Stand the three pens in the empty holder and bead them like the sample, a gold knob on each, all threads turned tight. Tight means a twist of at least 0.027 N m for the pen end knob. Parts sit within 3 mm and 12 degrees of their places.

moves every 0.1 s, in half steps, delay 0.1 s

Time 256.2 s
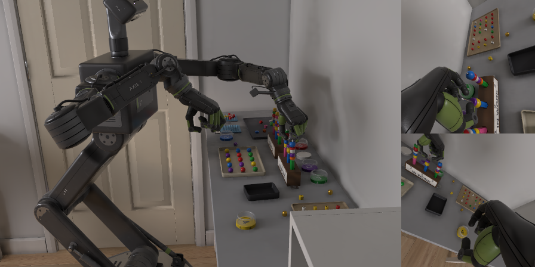C519 R500604544501600500600499491013t517527606i518567607m507544574r490540566l479539560e418581503 L570633597500600504448496585009t518471607i518438608m506456571r490459563l479461558e525588685

Lm500500502r500500502
Li500499499l500500501
Lm500500502l500500501
L499486504r500501501
L499470504
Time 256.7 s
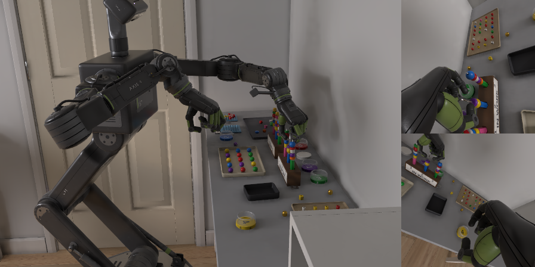C519 R500604544501600500600499491013t517527606i518567607m507544574r490540566l479539560e418581503 L570633597500600504448496585011t518472607i518435608m506457573r490459565l479461559e525588685

L499450504
L500432508t500498499i500501500e502462500
L497436526500502500500t500497499i500502500m500500499e502466517
L495454550500504500500t500499499i500501500m500499500e500480541
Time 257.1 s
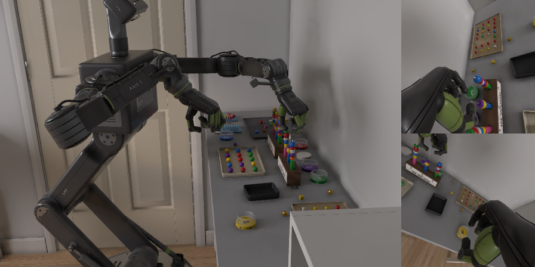C519 R500604544501600500600499491013t517527606i518567607m507544574r490540566l479539560e418581503 L570623598500600504448497585011t518472607i518435607m506457574r490460566l478461559e525582685

L495472577498508501500m500500501e497494567
L494482597498510501500m500500501e493502583
L492486605498510500500e488506588
L492486605500510500500e481506584
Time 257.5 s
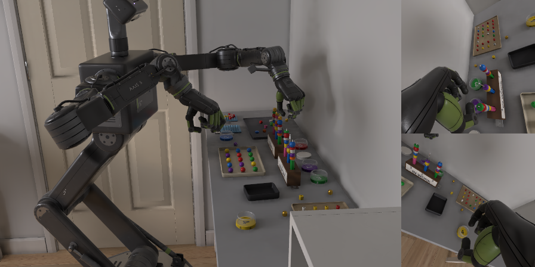C519 R500604544501600500600500491013t517527606i518567607m507544574r490540566l479539560e418581502 L569616613500600503452497588009t518470606i518436608m506457575r490460566l478461559e524580700

L492488605500510502500e477508583
L492488605500510502500e471506579
L492488605500510500500e466504578
L491488607500510500500e463504573
